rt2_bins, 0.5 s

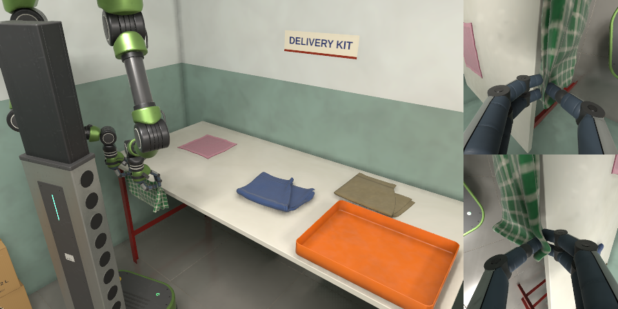R 233 -150 874, 58 -19 -79, 75 -24 61, 0, tips 0 -6 143, 12 8 145, -12 7 146. L 298 47 875, 59 -19 -79, -75 24 -62, 1, tips 0 14 144, 12 -5 146, -12 -4 146. Base. Camera -932 -1056 1704, 82 37 -43, 40 -92 -2

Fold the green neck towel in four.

0 128 128 128 128 128 128 255 128 128 128 128 128 128 128 128 128 128 128 128 128 128 128 255 128 128 128 128 128 128 128 128 128 128 128 128
